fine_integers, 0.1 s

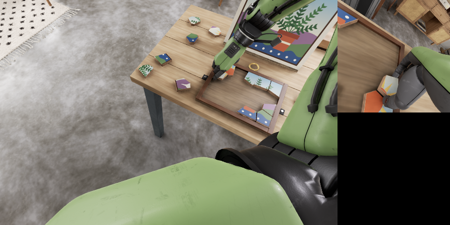R 446 -334 34, 20 -5 -98, -42 90 -13, 27, tips 16 18 124, 15 74 125, 7 45 63, -11 43 55. Base. Head -17 64. Camera 107 -18 545, 42 -13 -90, -30 -95 0
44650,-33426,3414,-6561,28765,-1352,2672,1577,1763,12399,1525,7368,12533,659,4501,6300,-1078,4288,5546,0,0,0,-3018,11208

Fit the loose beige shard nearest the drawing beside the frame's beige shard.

44610,-33550,3214,-6555,28771,-1343,2879,1577,1563,12399,1525,7568,12533,661,4503,6292,-1080,4291,5539,7,0,1,-3028,11209
